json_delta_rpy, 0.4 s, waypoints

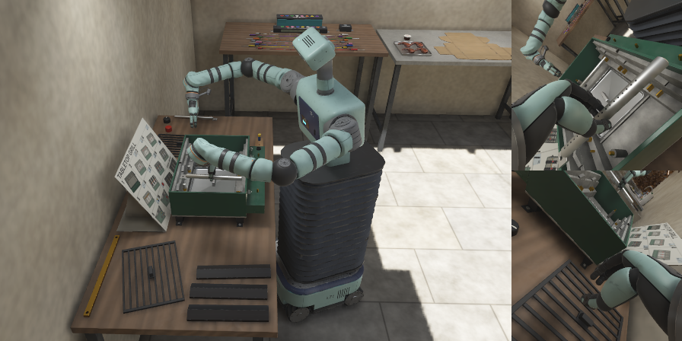R 499 -426 131, 0 0 -100, 34 94 0, 27, tips 12 20 105, 17 59 105, 3 60 105. L 547 86 193, 0 1 -100, 39 92 1, 13, tips 13 -25 105, 18 -50 106, 4 -51 105. Base. Camera 825 1362 1176, -27 -76 -59, -94 33 1

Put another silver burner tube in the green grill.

{"right": {"position": {"x": -0.4, "y": 0.3, "z": 0.4}, "thumb": {"thumb_x": 0.2, "thumb_y": -0.7, "thumb_z": 0.1}, "index": {"index_x": 0.0, "index_y": -0.6, "index_z": 0.0}, "middle": {"middle_x": 0.0, "middle_y": 0.4, "middle_z": 0.0}}, "left": {"position": {"x": 1.2, "y": -25.7, "z": -35.8}, "rotation": {"roll": -0.4, "pitch": -0.3, "yaw": 2.6}, "grip": 0.00, "thumb": {"thumb_x": 1.5, "thumb_y": -14.5, "thumb_z": -4.3}, "index": {"index_x": -0.7, "index_y": 10.2, "index_z": -3.8}, "middle": {"middle_x": -0.8, "middle_y": 4.0, "middle_z": -1.6}}}
